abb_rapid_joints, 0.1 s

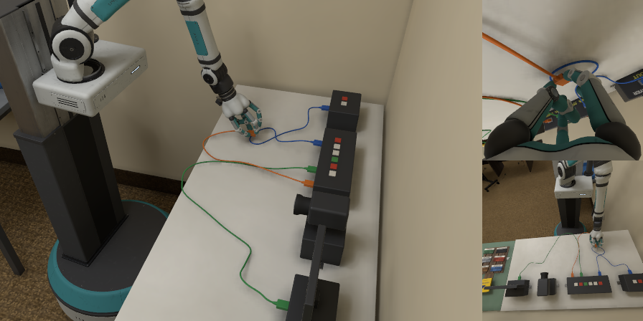R joints -35 46 120 45 -18 -20, 524 264 42, 49 8 -87, 86 14 50, 49, tips 0 28 100, 17 -8 150, 20 28 147, -20 28 147, -17 -8 150. Torso joints 757. Base. Camera 970 -944 1012, -28 70 -66, 93 37 0
MoveAbsJ [-35.4,45.7,120.1,44.7,-17.9,-20.2], vmax, fine, tool0;
g_MoveTo 48.8;
Set_thumb [0.0,27.9,100.4];
Set_index [17.1,-7.8,149.7];
Set_middle [20.1,28.2,147.0];
Set_ring [-20.4,28.0,146.8];
Set_little [-17.2,-7.7,149.6];
Set_torso [757.3];
Set_base [0.0,0.0,0.0];

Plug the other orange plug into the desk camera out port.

MoveAbsJ [-35.1,47.2,118.7,45.5,-16.9,-20.7], vmax, fine, tool0;
g_MoveTo 48.9;
Set_thumb [0.0,27.5,100.0];
Set_index [14.1,-7.4,148.6];
Set_middle [20.2,28.2,146.9];
Set_ring [-20.1,27.3,146.8];
Set_little [-14.6,-8.0,148.4];
Set_base [0.1,0.0,0.0];
